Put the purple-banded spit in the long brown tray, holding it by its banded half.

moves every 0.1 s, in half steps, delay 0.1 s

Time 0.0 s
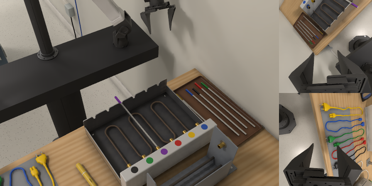C547 R371715383548585479527463411075 L515682496518587454403525508075

hold
L494502491502506497500
L487508477506516492500
L476514453509530487500
L463520429512546482500
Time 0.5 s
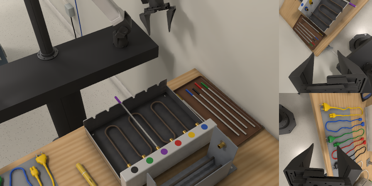C547 R371715383548585479527463411075 L514682493518587454405527515075

L452522410516560477500
L446524398515566474500
L445526393515570471500
L446530391513574470489
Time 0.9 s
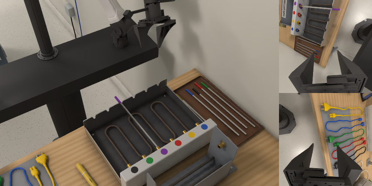C547 R371715383548585479527463411075 L504685475513589455425538555075

L449526390512576467500
L451520390508574467487
L453518391505576465500
L459524397504576466492
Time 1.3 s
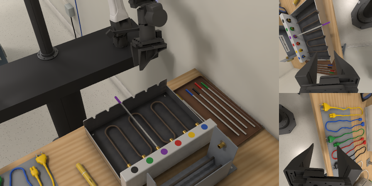C547 R371715383548585479527463411075 L494692454508590458470543586053

L463528405502576465500
L468530411501574467500
L472528420499576466500
L478528425497576464500
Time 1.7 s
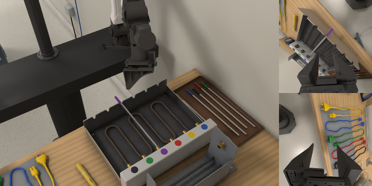C547 R371715383548585479527463411075 L486697438505590457525541588045

L482526434495574468500
L485526447493568471500
L491522460493556478500
L496514471494540484500
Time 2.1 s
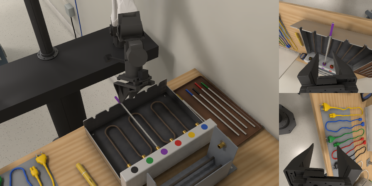C547 R371715383548585479527463411075 L483703428502588453569533564045

L498506477494526491500
L500502483
hold
hold
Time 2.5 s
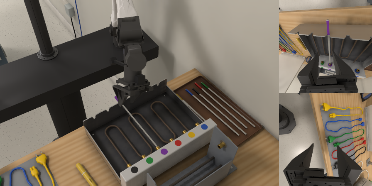C547 R371715383548585479527463411075 L483705426500588452579529553045

L499500487498502499489
L511512476
L526524469498502496500
L532534464500502493500
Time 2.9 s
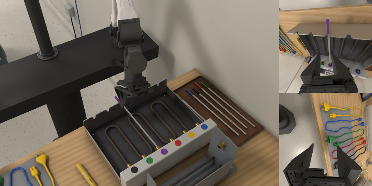C547 R371715383548585479527463411075 L484706425501588452580529553034

L534538465501500491500
L528534466
L521528473498500496500
L515516478
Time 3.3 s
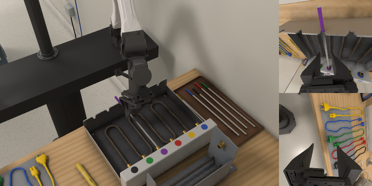C547 R371715383548585479527463411075 L489713420503589454581525553034

hold
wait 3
L502506497
L497510501498498499472
L498510503501496498500
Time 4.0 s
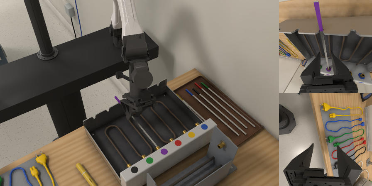C547 R371715383548585479527463411075 L489715419503588453581525553034

hold
L499506504501498498497
hold
hold
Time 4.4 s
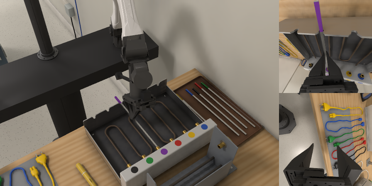C547 R371715383548585479527463411075 L489715419504588453580525554005

L494500508500500500504
L492496512498500499500
L488494518
L484494523
L484494523
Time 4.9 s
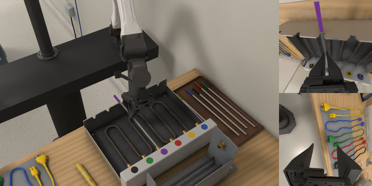C547 R371715383548585479527463411075 L487715421504588453580525554005

L485494519
L489494512
hold
hold
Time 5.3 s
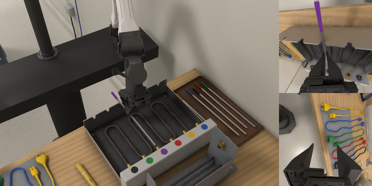C547 R371715383548585479527463411075 L485715424503588454580525554005

hold
L499470497
L501444498
L514412500
L534392499494500494500
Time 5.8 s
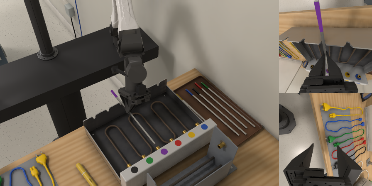C547 R371715383548585479527463411075 L485713426503589455580525554005

L575406510499498487500
L616438525505496482500
L639464534511494481500
L642478533510496482500
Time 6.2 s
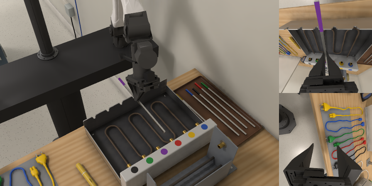C547 R371715383548585479527463411075 L497700429508591459581518556005

L640494525508498484500
L640510522510498485500
L641522513507498486500
L642530504503498488500
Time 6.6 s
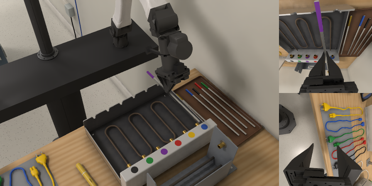C547 R371715383548585479527463411075 L523699435519592465581506558005

L630546496
L614564492
L578588495498502499500
L547600498500502500500
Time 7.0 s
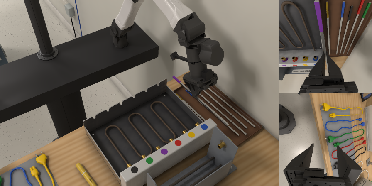C547 R371715383548585479527463411075 L547708437523592468580501559005

L524584500
L509562501
L502538501
L502524501
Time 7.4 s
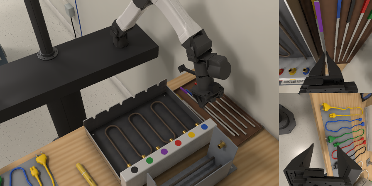C547 R371715383548585479527463411075 L552723437524592468581500559005

hold
L502514501
L502514501
hold
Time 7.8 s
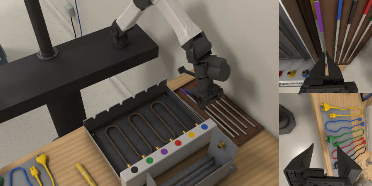C547 R371715383548585479527463411075 L553724437524592468581500559005

hold
hold
L510522510500500500500
L519532515499500497500
L518538517499500497500
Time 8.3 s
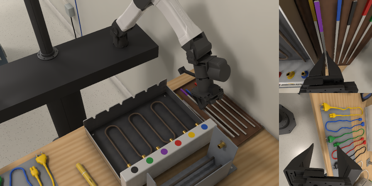C547 R371715383548585479527463411075 L553726438524592468580499560005

L514536512
L508532506
L506528502
L504522501
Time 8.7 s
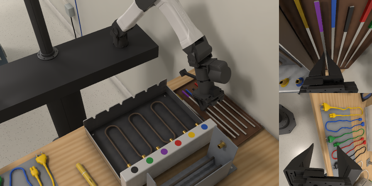C547 R371715383548585479527463411075 L555731440525591468580499560005

hold
hold
L500500500500500500500
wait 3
L500502500500500500513
hold
hold
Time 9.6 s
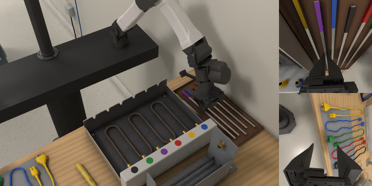C547 R371715383548585479527463411075 L555731439525591468580499560010

hold
L502500501
L504478501498500499500
L508448498497502498500
L505410503
L501378506493500496526
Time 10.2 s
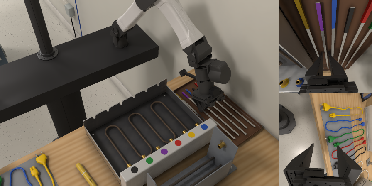C547 R371715383548585479527463411075 L555729440525592469580499560018

L494364515
L489368524493500496540
L485394526497502498534
L484424523
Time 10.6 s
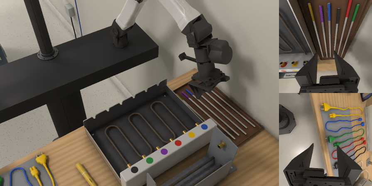C547 R371715383548585479527463411075 L553709443526591467580499560058

L488454514
L496472507496500499500
hold
hold
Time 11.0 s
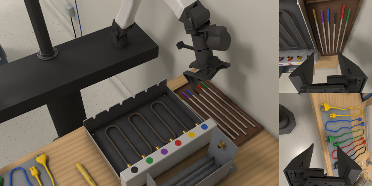C547 R371715383548585479527463411075 L551701446525591468580499560075

L499482502
hold
hold
hold
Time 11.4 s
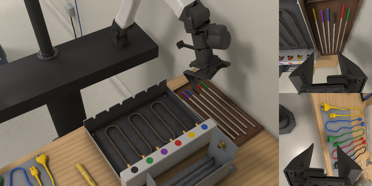C547 R371715383548585479527463411075 L551701446526591467580499560075

hold
hold
hold
hold
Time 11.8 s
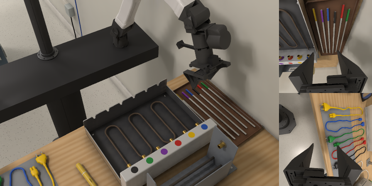C547 R371715383548585479527463411075 L551701446526591467580499560075

hold
hold
hold
hold
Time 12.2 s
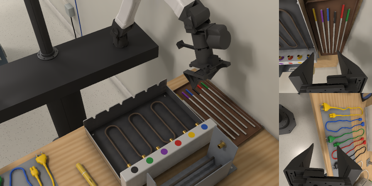C547 R371715383548585479527463411075 L551701446526591467580499560075

done
